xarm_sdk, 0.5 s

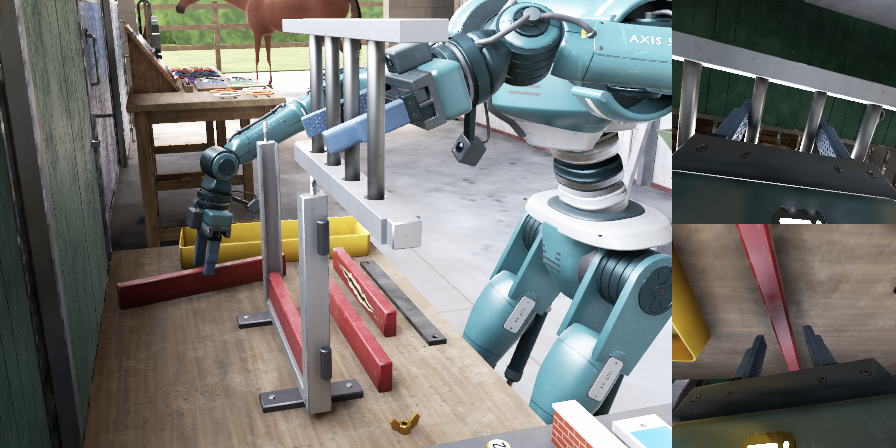R 623 -292 58, 21 4 -98, -24 97 -1, 53. L 548 428 444, 94 -1 -34, 1 100 1, 79. Base. Camera 705 1036 552, -25 -92 -30, -96 27 -1
right.set_servo_cartesian([623.2, -292.3, 57.8, -179.3, 12.6, -166.2])
right.set_gripper_position(406)
left.set_servo_cartesian([548.0, 428.4, 443.6, 178.3, 70.1, 177.5])
left.set_gripper_position(613)
base.move(0.0, 0.0, 0.0)

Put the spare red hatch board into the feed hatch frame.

right.set_servo_cartesian([624.1, -291.6, 24.2, -179.1, 13.0, -166.2])
left.set_servo_cartesian([546.5, 427.7, 446.6, 177.9, 70.3, 177.1])
left.set_gripper_position(307)
